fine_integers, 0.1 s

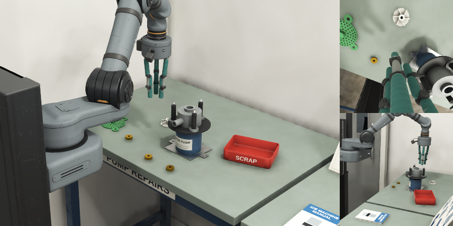R 586 172 160, -1 0 -100, 96 -29 -1, 28. Base. Camera -686 -1116 912, 66 63 -42, 70 -72 2
58619,17248,15953,-25139,-18723,44,2761,0,0,0

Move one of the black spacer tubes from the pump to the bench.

60441,11737,17987,-27035,-15868,35,2763,5,6,0
